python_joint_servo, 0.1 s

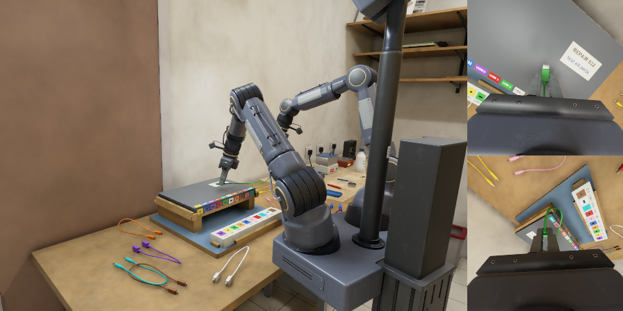R joints -38 29 -27 90 6 52 116, 526 -69 275, 24 26 -94, -94 32 -15, 9. L joints -15 48 0 77 -39 58 79, 595 133 157, 19 18 -97, 69 -72 0, 15. Torso joints 586. Base. Camera -485 773 543, 82 -53 -21, -54 -84 2
right.servo_j([-0.656, 0.510, -0.471, 1.563, 0.112, 0.902, 2.032])
right.gripper.move(0.009)
left.servo_j([-0.261, 0.843, 0.003, 1.343, -0.683, 1.009, 1.385])
left.gripper.move(0.015)
torso.move(0.586)
base.move(0.000, 0.000, 0.000)

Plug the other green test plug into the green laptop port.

right.servo_j([-0.600, 0.491, -0.367, 1.615, 0.097, 0.888, 1.737])
right.gripper.move(0.000)
left.servo_j([-0.162, 0.782, 0.054, 1.408, -0.710, 0.933, 1.125])
left.gripper.move(0.000)
